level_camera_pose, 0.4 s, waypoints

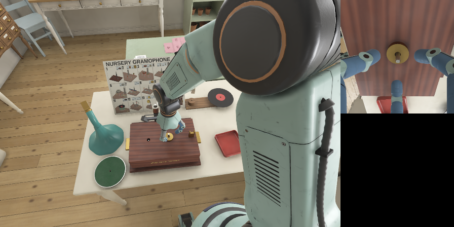R -6 606 341, 0 100 0, 40 0 92, 54, tips 0 -35 147, 30 18 146, -31 17 146. Base. Head -8 54. Camera 759, 0 81 59, 100 0 0
R498651335500600500540500592054t500500500i500500500m500500500 B500500500 E500500

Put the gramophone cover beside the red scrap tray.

R498661335500600500540500592054 E499500
